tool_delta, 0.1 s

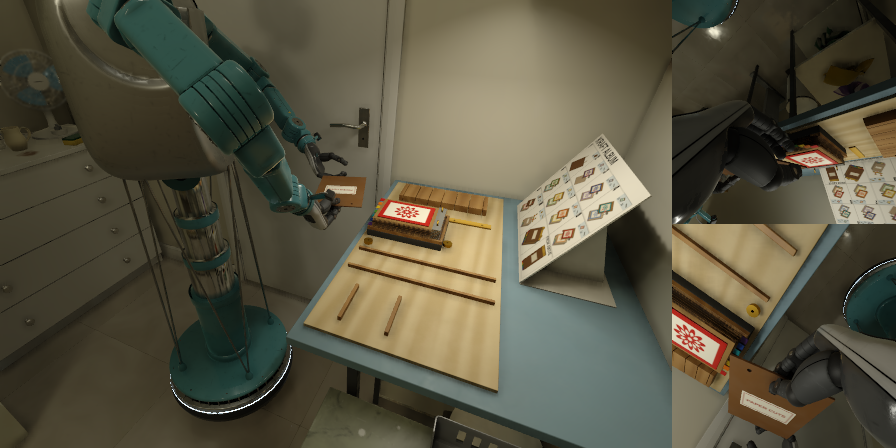R -1 423 795, 52 2 85, -4 100 0, 0, tips 16 40 124, 22 51 125, 5 52 125. L 21 412 1018, 91 -3 -41, 17 -88 44, 18, tips 15 -30 124, 21 -63 125, 4 -63 125. Base. Camera 540, 0 52 85, 100 1 0

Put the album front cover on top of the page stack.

R500500500500500500500t507538478i496475486m500485492 L486501488509474526501t500500500i500499500
